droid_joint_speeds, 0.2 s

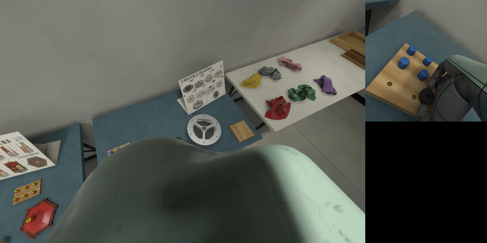R joints -51 -8 105 -32 -78 62, 405 250 794, 0 0 -100, 99 -16 0, 24, tips 22 26 129, 23 86 131, 8 52 90, -13 48 79. Torso joints 717. Base. Camera 86 -30 1678, 41 -22 -89, -47 -88 0

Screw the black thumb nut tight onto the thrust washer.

[0.00, 0.00, 0.00, 0.00, 0.00, 0.00, 0.85, 0.000, 0.033, 0.000, 0.000, -0.025, 0.000, 0.000, 0.000, 0.000, 0.000, 0.000, 0.000, 0.000, 0.000, 0.000, 0.00]
